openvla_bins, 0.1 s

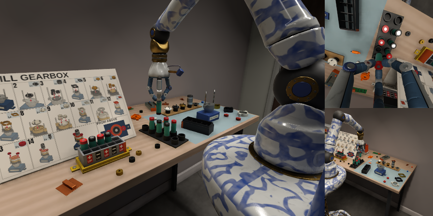R -15 -40 717, -2 95 31, -85 15 -51, 15, tips 0 -16 145, 14 8 145, -13 7 145. Base. Camera 332, 2 -95 -30

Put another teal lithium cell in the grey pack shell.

121 123 117 128 127 128 0 128 128 128 128 128 128 128 128 128 128 128 128
